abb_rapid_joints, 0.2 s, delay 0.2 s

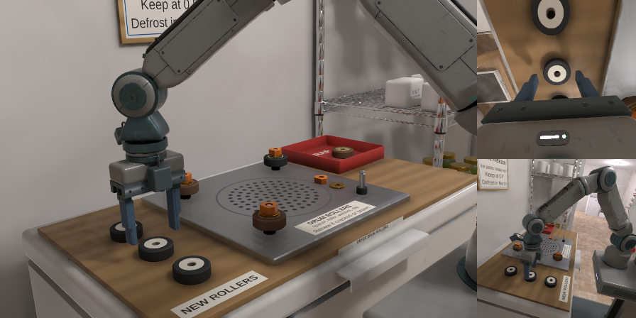R joints -23 36 14 94 -11 51 43, 514 302 58, 0 0 -100, -1 -100 0, 70. Torso joints 489. Camera -137 674 381, 73 -63 -27, -66 -75 -4
MoveAbsJ [-23.4,36.5,14.5,94.0,-11.2,51.2,42.7], vmax, fine, tool0;
g_MoveTo 69.8;
Set_torso [489.1];

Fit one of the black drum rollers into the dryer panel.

MoveAbsJ [-23.8,36.8,14.5,93.7,-11.1,50.9,43.0], vmax, fine, tool0;
